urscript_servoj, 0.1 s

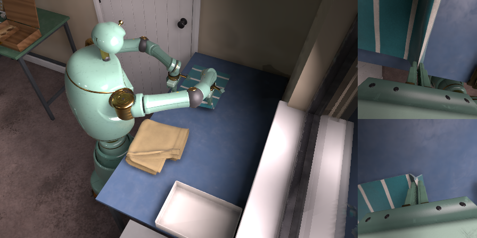R joints 103 24 -114 75 -112 85 -102, 591 -184 86, 8 -10 -99, -79 -62 0, 5. L joints 81 12 -84 95 111 -115 68, 443 -1 85, 0 0 -100, -79 -62 -1, 5. Torso joints 297. Base. Camera -108 -1121 1338, 29 56 -77, 89 -46 0
servoj([1.8058, 0.4202, -1.9930, 1.3044, -1.9516, 1.4765, -1.7840]) # right
rq_move(242) # right
servoj([1.4127, 0.2149, -1.4608, 1.6648, 1.9315, -2.0101, 1.1857]) # left
rq_move(242) # left
set_torso([0.297])
set_base([0.000, 0.000, 0.0000])

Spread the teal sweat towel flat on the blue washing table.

servoj([1.8046, 0.4157, -1.9934, 1.2984, -1.9508, 1.4778, -1.7861]) # right
rq_move(240) # right
servoj([1.4112, 0.2172, -1.4594, 1.6640, 1.9305, -2.0092, 1.1820]) # left
set_base([0.005, 0.004, 0.0001])
